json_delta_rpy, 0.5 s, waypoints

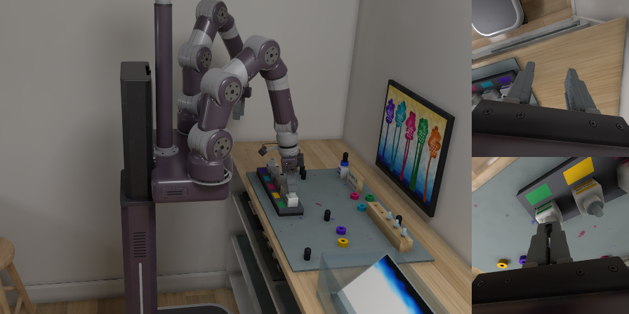R 360 -62 101, 17 -5 -98, 31 95 0, 9. L 256 387 204, 0 0 -100, 45 89 0, 46. Base. Camera -152 -1610 898, 18 90 -40, 98 -18 4

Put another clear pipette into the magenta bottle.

{"right": {"position": {"x": 0.7, "y": -1.3, "z": 13.1}, "rotation": {"roll": 0.1, "pitch": 0.1, "yaw": 0.0}, "grip": 0.23}, "left": {"position": {"x": 0.0, "y": -0.2, "z": 0.2}}, "base": {"forward": 0.1, "left": 0.1, "turn_left": 0.0}}
